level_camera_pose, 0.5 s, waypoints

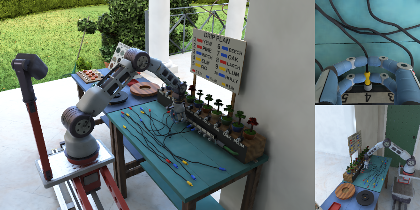R 134 888 1488, 1 100 0, -52 0 85, 0, tips 19 -7 131, 18 7 131, -18 11 130, -18 -11 130. Base. Camera 915, 0 46 89, 100 0 0
R534722622501600500448500585000t500500500i500500500m500500500r500500500 B500500500

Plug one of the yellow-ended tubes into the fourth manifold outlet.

R533722622501600500448500585021t500487499i500513500m500509501r500492501
